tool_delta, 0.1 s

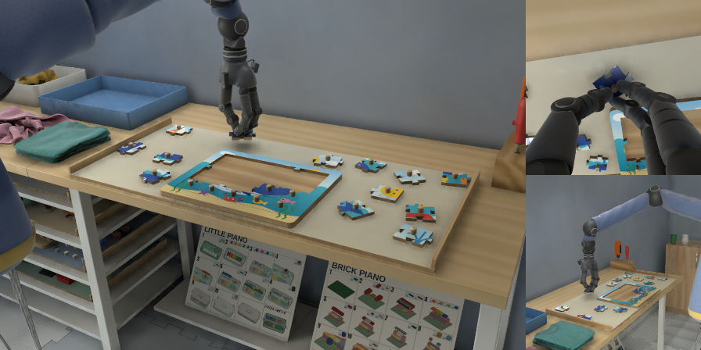R -81 501 1361, 0 100 0, 75 0 -66, 0, tips 0 -12 177, 15 14 179, -15 8 177. Camera 570, -2 43 90, 100 4 0

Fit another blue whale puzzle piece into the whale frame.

R475528489500500534499t500505498i500494498m500500500
